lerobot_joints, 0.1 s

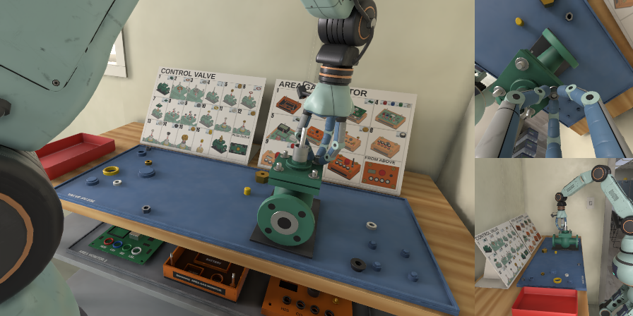R joints 28 21 93 5 59 44, 445 -231 1025, 0 1 -100, 27 -96 -1, 15, tips 0 -15 147, 13 8 147, -14 8 148. Torso joints 270. Base. Camera -106 -242 1238, 86 30 -41, 36 -93 6
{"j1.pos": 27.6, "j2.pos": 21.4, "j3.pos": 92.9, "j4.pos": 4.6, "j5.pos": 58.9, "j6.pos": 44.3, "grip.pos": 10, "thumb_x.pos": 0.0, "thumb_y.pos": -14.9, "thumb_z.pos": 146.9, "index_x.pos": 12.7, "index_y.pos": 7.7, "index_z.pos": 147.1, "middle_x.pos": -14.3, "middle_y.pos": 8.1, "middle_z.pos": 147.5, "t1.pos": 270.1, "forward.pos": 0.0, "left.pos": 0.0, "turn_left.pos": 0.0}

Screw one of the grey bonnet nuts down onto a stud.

{"j1.pos": 27.6, "j2.pos": 21.3, "j3.pos": 93.0, "j4.pos": 4.8, "j5.pos": 58.8, "j6.pos": 60.8, "grip.pos": 0, "thumb_x.pos": 0.0, "thumb_y.pos": -4.9, "thumb_z.pos": 140.9, "index_x.pos": -0.3, "index_y.pos": -0.3, "index_z.pos": 138.1, "middle_x.pos": -0.3, "middle_y.pos": 0.1, "middle_z.pos": 138.5, "t1.pos": 270.1, "forward.pos": 0.0, "left.pos": 0.0, "turn_left.pos": 0.0}
